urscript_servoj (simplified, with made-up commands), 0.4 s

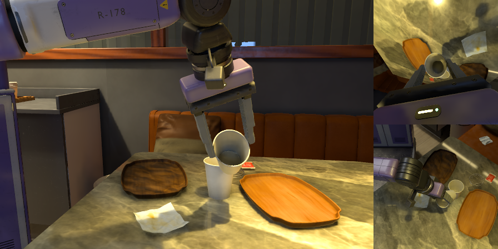R joints -5 80 -75 72 91 -80 -82, 771 486 164, -16 41 -90, -44 -84 -31, 66. Torso joints 331. Camera 1173 108 308, -80 56 -20, 57 82 0
servoj([-0.0841, 1.3950, -1.3012, 1.2492, 1.5947, -1.4000, -1.4269])
rq_move(102)
set_torso([0.331])

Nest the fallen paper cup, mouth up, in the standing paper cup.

servoj([-0.1243, 1.4650, -1.3456, 1.3752, 1.4899, -1.4184, -1.4857])
rq_move(111)
